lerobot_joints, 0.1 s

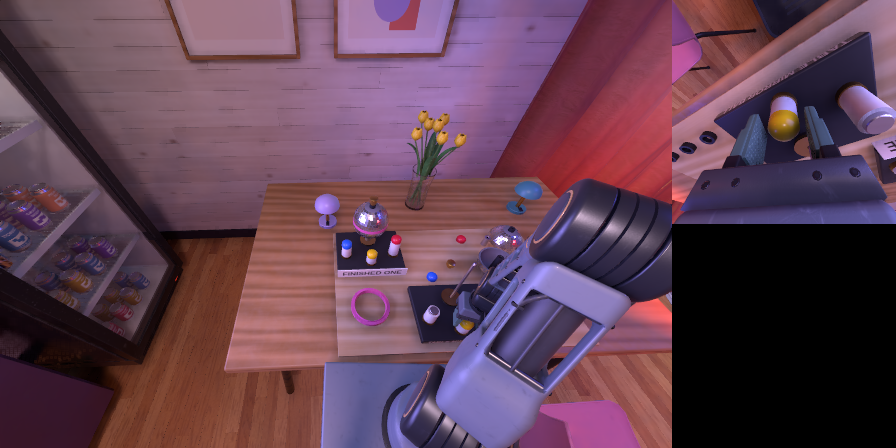R joints 39 24 136 0 19 -22, 300 -192 89, 0 0 -100, 28 96 0, 49. Torso joints 498. Base. Camera 20 168 776, 68 1 -73, 2 -100 0
{"j1.pos": 38.5, "j2.pos": 24.3, "j3.pos": 136.3, "j4.pos": -0.2, "j5.pos": 19.5, "j6.pos": -21.9, "grip.pos": 52, "t1.pos": 498.2, "forward.pos": 0.0, "left.pos": 0.0, "turn_left.pos": 0.0}

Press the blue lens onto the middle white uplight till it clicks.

{"j1.pos": 38.3, "j2.pos": 21.8, "j3.pos": 136.6, "j4.pos": -0.2, "j5.pos": 21.6, "j6.pos": -21.9, "grip.pos": 52, "t1.pos": 498.3, "forward.pos": 0.0, "left.pos": 0.0, "turn_left.pos": 0.0}
